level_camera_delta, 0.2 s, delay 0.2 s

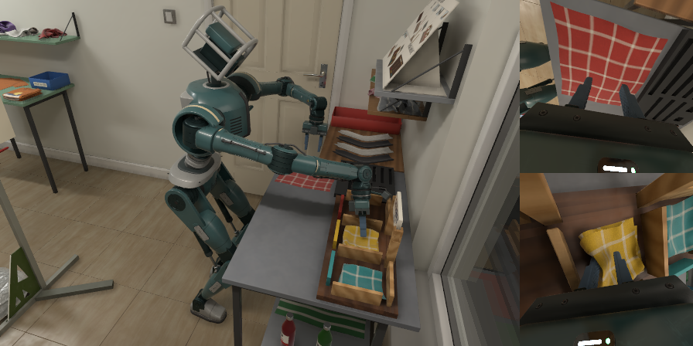R 381 823 951, 8 88 -46, -27 -42 -86, 27. L 260 754 1458, -5 99 -15, 96 1 -29, 50. Base. Camera 1629, 1 52 85, 100 -2 0

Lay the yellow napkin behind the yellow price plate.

R499498496500500500501 B500500500
